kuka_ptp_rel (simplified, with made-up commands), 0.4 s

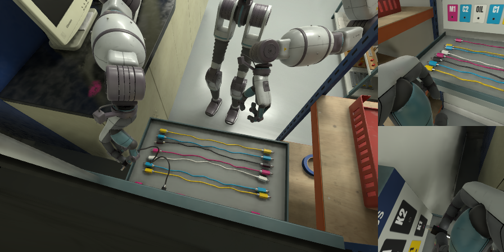R joints 75 17 -65 70 38 -82 138, 906 -10 995, 39 52 -76, 24 -86 -46, 0, tips 26 43 134, 27 70 137, 9 55 79. L joints 7 45 -35 130 -9 -83 115, 495 239 844, 38 -25 -89, -57 -82 -1, 17, tips 24 -32 133, 25 -84 135, 9 -55 93. Torso joints 554. Base. Camera 947 270 1539, -38 -28 -88, -48 88 -7

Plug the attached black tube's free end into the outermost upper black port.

R: PTP_REL {A1 0.20, A2 -0.94, A3 0.46, A4 -2.60, A5 0.21, A6 0.71, A7 -0.48}
R: SET_thumb({thumb_x -0.1, thumb_y -0.7, thumb_z 1.2})
R: SET_index({index_x -0.1, index_y 0.1, index_z 1.2})
R: SET_middle({middle_x 0.0, middle_y 1.0, middle_z -1.1})
